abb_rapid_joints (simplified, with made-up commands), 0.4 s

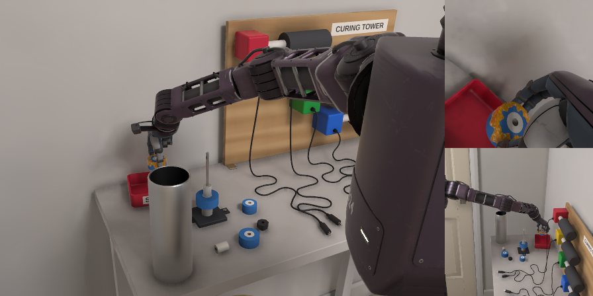R joints 52 69 -75 56 52 -48 74, 455 -612 110, 0 1 -100, 40 -92 -1, 40, tips 13 12 105, 21 65 105, 5 65 105, -8 35 47, -18 36 42. Torso joints 851. Base. Camera 255 379 642, 3 -89 -45, -100 -4 2
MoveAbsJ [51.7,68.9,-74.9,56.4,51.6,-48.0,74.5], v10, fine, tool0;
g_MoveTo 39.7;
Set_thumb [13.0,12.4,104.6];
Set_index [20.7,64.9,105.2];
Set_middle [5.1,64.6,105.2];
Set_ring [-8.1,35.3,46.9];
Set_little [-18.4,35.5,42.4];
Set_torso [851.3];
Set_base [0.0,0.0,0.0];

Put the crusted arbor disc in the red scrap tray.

MoveAbsJ [50.4,61.6,-74.6,43.9,52.2,-43.1,71.4], v150, fine, tool0;
g_MoveTo 24.8;
Set_thumb [14.5,37.1,98.5];
Set_index [19.1,51.7,102.6];
Set_middle [4.8,52.5,101.2];
Set_ring [-8.2,34.5,47.6];
Set_little [-18.1,35.5,42.4];
Set_base [0.0,0.2,0.0];
